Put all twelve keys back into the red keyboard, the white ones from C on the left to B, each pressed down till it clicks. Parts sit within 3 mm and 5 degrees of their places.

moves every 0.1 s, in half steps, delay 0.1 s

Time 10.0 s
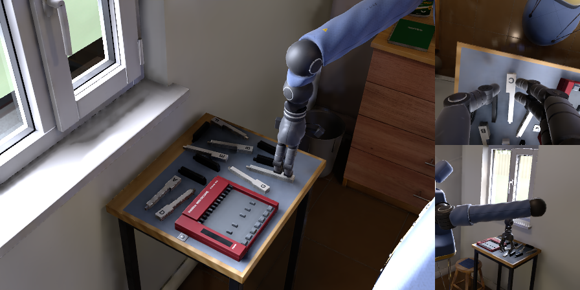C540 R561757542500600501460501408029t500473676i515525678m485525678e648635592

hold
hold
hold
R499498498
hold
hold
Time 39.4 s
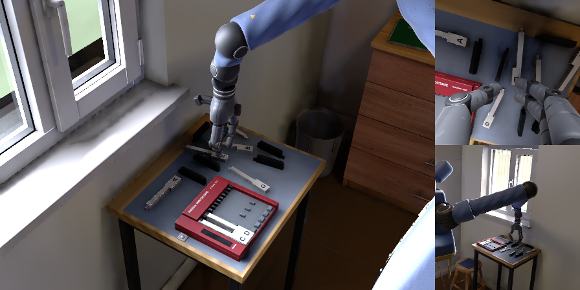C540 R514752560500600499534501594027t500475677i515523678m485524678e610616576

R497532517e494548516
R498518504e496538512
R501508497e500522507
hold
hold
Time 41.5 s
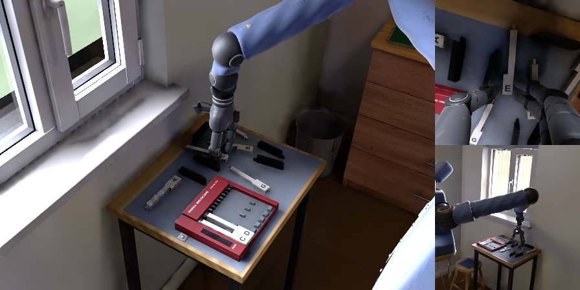C540 R513762562500600500534500594027t500475677i515523678m485524678e609626579

R499512496
R501504497500500500500
hold
hold
Rt500504500i500497500m500496500
Rt500505500i500496500
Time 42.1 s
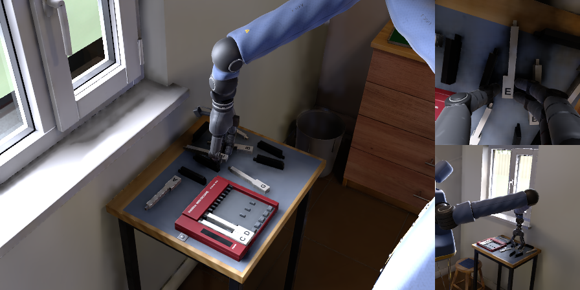C540 R514764562500600500534500594027t500475677i515523678m485524678e608627580

Rt500505500m500495500
Rt500505500i500496500m500495500
Rt500501500i500501500m500500501
Rt500505498i500498499m500498499
Rt500509496i500494498m500495498
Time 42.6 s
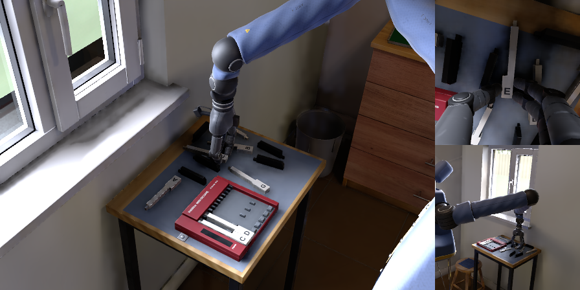C540 R513764562500600500534501594020t500478677i515521678m485520678e608627580

Rt500511495i500492497m500493497
Rt500510496
Ri500492498m500492498
hold
hold
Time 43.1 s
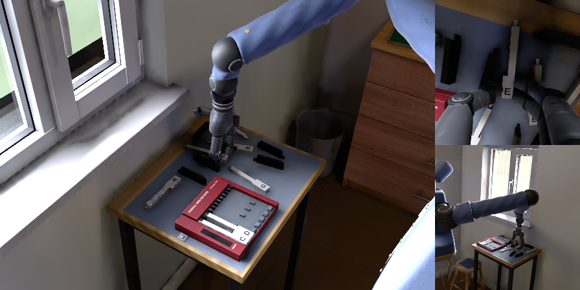C540 R514764562500600500534500594018t500480676i515520678m485520678e608627580

R499482498
R499460496
R502430484
R509414467499502498500
R519436432501506497500e505462489
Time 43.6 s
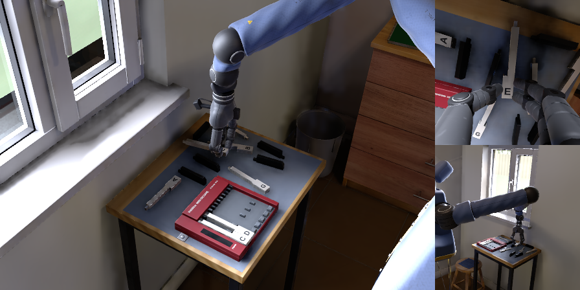C540 R515750557500600500535500594018t500480676i515520678m485520678e611620579

R526474395501508497500e490482490
R530496378499508496500e479496490
R530500378499508496500e473502489
R532500377498510497500e469502487
R534502375497510495500
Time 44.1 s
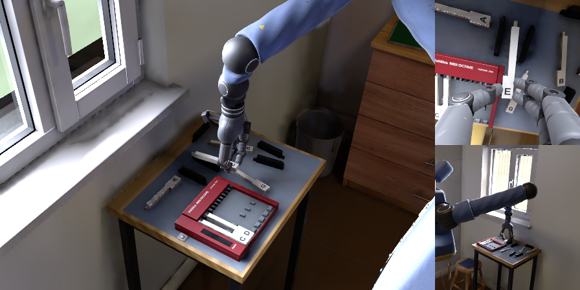C540 R522749529502600500542499591018t500480676i515520678m485520678e606617575

R532500377497510495500
R531500375498508497500
R530500380499508496500e449504474
R530500388499508496500e449500472
R525506408498506497500e457506476
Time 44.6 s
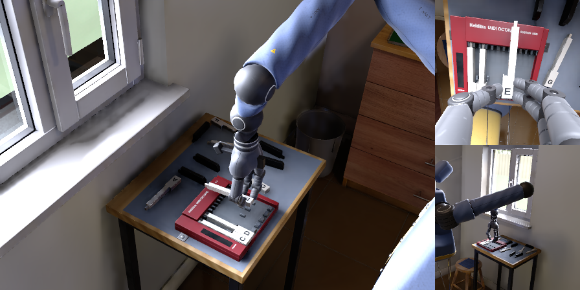C540 R530750498505600499549498587018t500480676i515520678m485520678e593617568

R518514434499504498500e467516486
R508516466499504498500
R503514486
R499508496
hold
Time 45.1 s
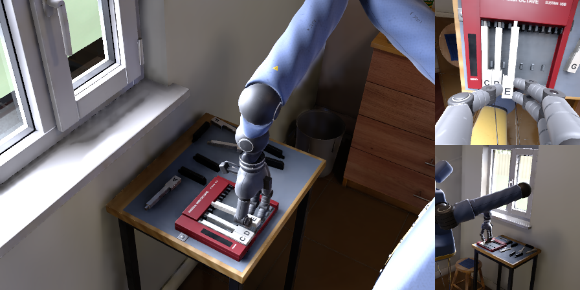C540 R533754489506600499552498586018t500480676i515520678m485520678e587620566

hold
hold
Rt500509497i500491497m500492497
hold
hold
R499500496501500502500
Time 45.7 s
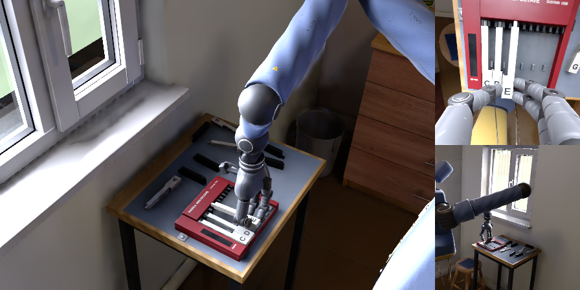C540 R533754489506600499552498586018t500479676i515520678m485519678e587620566

R498502494
R498506494
R498508497502500499500
R497508499
R499506498
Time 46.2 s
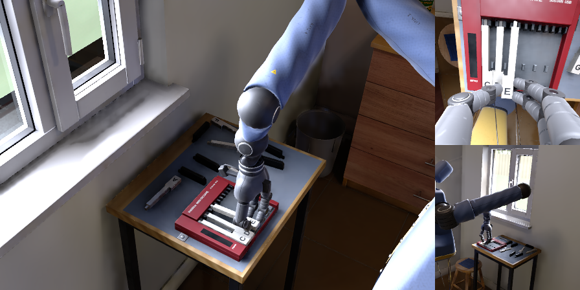C540 R532756488506600499552497586018t500479676i515520678m485519678e585621565

R500504500
hold
R500498500498500497500
R497498499497500495500
R497500499497500495500
